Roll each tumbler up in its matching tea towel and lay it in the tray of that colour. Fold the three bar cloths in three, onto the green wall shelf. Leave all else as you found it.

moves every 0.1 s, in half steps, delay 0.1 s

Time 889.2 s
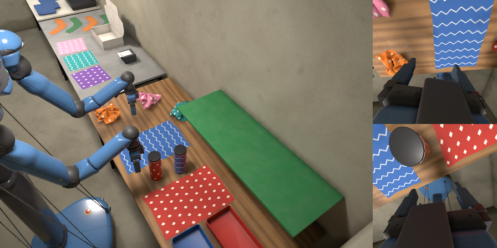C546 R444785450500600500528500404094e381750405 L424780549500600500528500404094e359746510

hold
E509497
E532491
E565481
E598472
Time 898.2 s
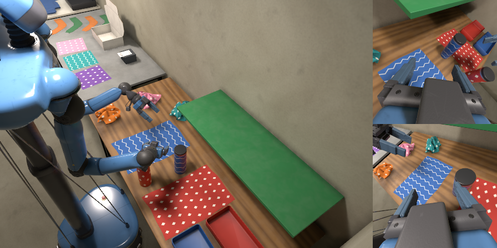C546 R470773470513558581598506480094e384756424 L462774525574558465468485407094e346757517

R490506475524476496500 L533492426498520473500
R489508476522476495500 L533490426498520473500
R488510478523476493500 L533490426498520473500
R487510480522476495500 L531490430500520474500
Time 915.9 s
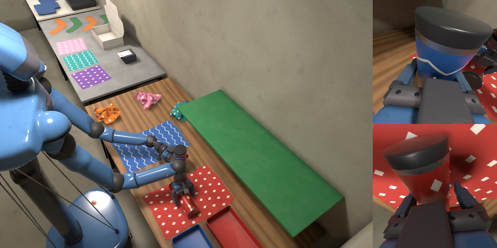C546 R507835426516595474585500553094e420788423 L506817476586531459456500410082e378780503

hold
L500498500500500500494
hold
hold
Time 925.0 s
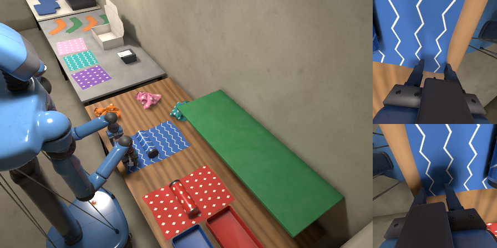C546 R425836479500600500585500553048e383797415 L396836526500600500415500447048e321797504

hold
hold
R498502499 L500502500
R498506499 L500504500
R500510500 L500508500
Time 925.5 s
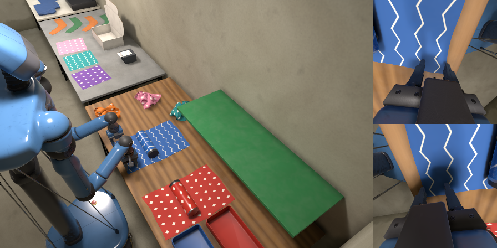C546 R425836479500600500585500553048e383797415 L396836526500600500415500447048e321797504

R500510500 L500512500
R500510500 L500512500
R500512500 L500510500
R500510500 L500508500
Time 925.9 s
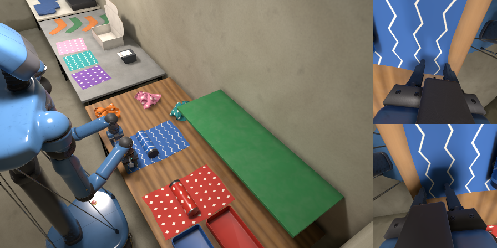C546 R425839479500600500585500553048e383797414 L396839526500600500415500447048e321797503

R500506500 L500506500
L500504500
hold
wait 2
R503504502500500500494 L503504502500500500494
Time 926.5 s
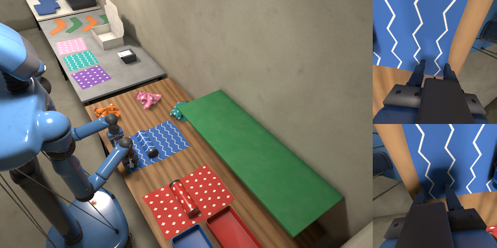C546 R425840479500600500585500553048e383797414 L396840526500600500415500447048e321797503

R507504504 L507502504
R508504505 L508502505
R510504506 L510504506
R510504506500500500494 L508502505500500500494
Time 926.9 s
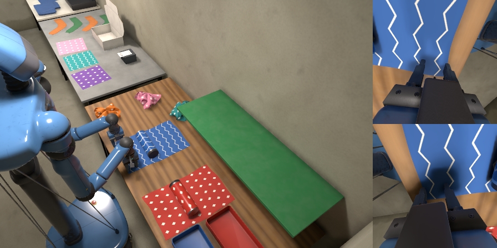C546 R426840480500600500585500553042e383797415 L396840526500600500415500447043e322797504

R510504506 L508502505
R508504505500500500494 L508504505500500500494
R510504506 L510502506
R510504506500500500494 L510502506500500500494
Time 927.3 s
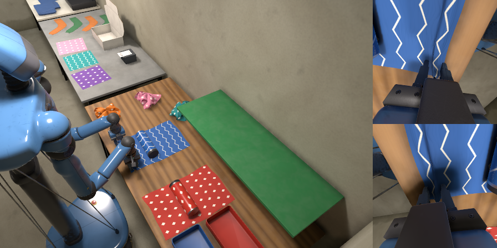C546 R428840481500600499585500553030e384797417 L398840527500600500415500447031e324797504

R512504508 L510504506
R508504505500500500494 L507502504500500500494
hold
R500504500501500498494 L501504503500500500494
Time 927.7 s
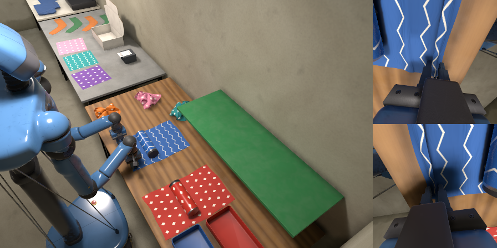C546 R430840482500600499585501553018e386797418 L400840528500600500415500447019e326797505

hold
R501504498500500500496 L500502500500500500496
hold
R502504501500500500497 L500504500500500500497
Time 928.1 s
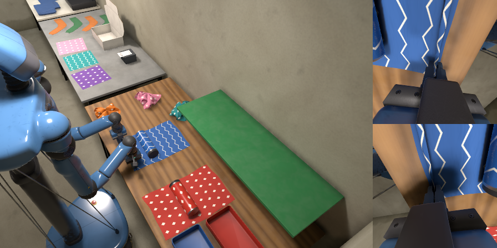C546 R430840482500600500585500553007e385797418 L400839528500600500415500447010e326797505

R502502501 L500502500
R502494501501500498500 L501492503502500497500
R504482500503500495500 L502482504503500495500
R506468502505498492497 L504468505505500492497
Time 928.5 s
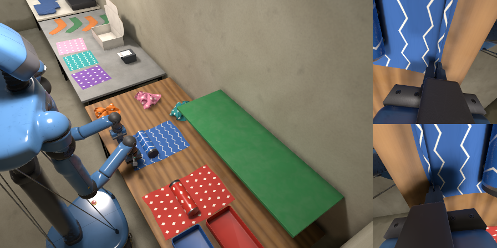C546 R430839482501600500585499553003e385797418 L400839529501600501415501447009e325797505

R509458504506498490500 L506460506506500490500
R511456505508500488500 L509456508508500488500
R516456508508502488504 L514456511508500488500
R523458512506500490500 L522458517506500490500
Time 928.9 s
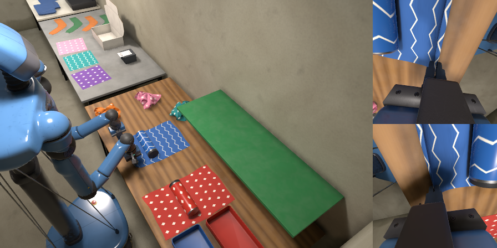C546 R432831483508600505584491553002e385797417 L402831530508600505416510447008e324797504

R531458518506500490500 L532460521505500492500
R538464522505500492500 L537464524505500492500
R541468524504500491500 L539468528507500493500
R543474525503500492500 L541476529506500494500
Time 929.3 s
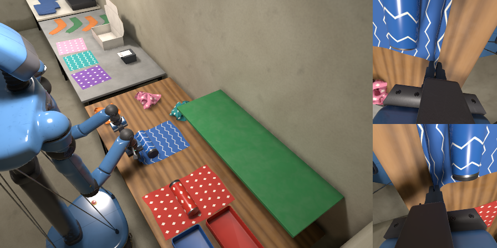C546 R438822487515598510583482552002e388797421 L408822534516598509417518448008e330797506

R545482526503500495500 L544482528503500495500
R547486527 L544486528
R545490526 L545490529
R543494525 L544494528
